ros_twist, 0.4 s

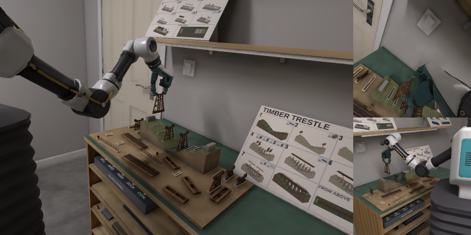R 617 -313 254, 0 0 -100, 93 -38 0, 33, tips 15 14 124, 15 79 126, 6 45 63, -10 42 56, -22 42 51. Base. Camera -255 -702 462, 90 30 -32, 35 -93 9

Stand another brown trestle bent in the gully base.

twist: {linear: {x: -0.093, y: -0.199, z: -0.065}, angular: {x: 0.00, y: 0.00, z: -0.06}}
gripper: {position: 0.017}
thumb: {thumb_x: 0.000, thumb_y: 0.000, thumb_z: 0.000}
index: {index_x: 0.000, index_y: 0.000, index_z: 0.000}
middle: {middle_x: 0.000, middle_y: 0.000, middle_z: 0.000}
ring: {ring_x: 0.000, ring_y: 0.000, ring_z: 0.000}
little: {little_x: 0.000, little_y: 0.000, little_z: 0.000}
cmd_vel: {linear: {x: 0.000, y: 0.000}, angular: {z: 0.000}}
